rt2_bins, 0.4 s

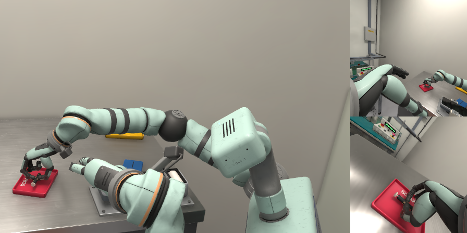R 752 -69 924, -1 5 -100, 100 8 0, 0, tips 15 29 90, 18 45 92, 5 38 52. L 459 267 1199, 12 -83 -54, -98 -3 -18, 81, tips 13 10 103, 18 -89 104, 3 -89 105. Base. Camera 251 972 1641, 14 -91 -40, -97 -20 12

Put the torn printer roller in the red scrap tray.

0 133 127 120 127 129 127 255 128 128 128 128 129 128 128 128 128 128 128 128 128 128 128 0 128 128 128 128 128 128 128 128 128 128 128 128
